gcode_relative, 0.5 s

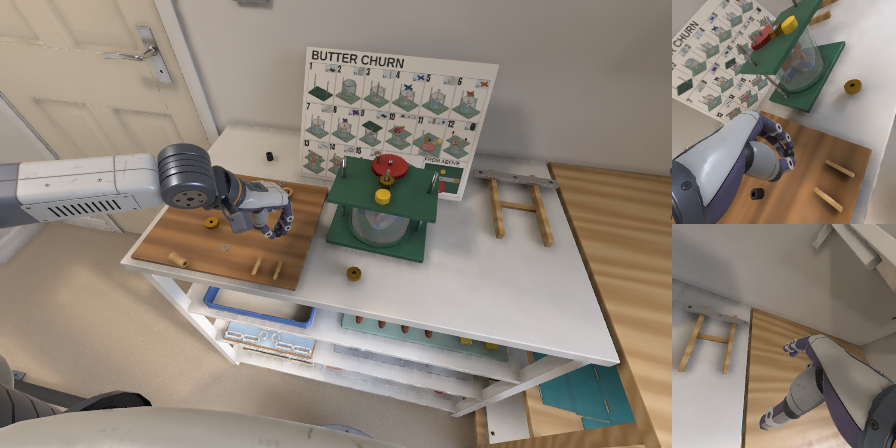R 530 -412 232, 0 0 -100, 89 -46 0, 96, tips 15 -13 123, 24 106 124, 6 106 125, -10 40 66, -21 39 60. L 466 212 57, 0 0 -100, -81 58 0, 6, tips 16 -35 124, 24 -57 125, 6 -55 126, -10 -42 56, -22 -41 51. Base. Head 12 51. Camera 125 16 531, 62 13 -77, 21 -98 0

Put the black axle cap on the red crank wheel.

T2 G91 G1 X39.6 Y-53.7 Z109.3 A0.0 B0.0 C0.0 S0.0
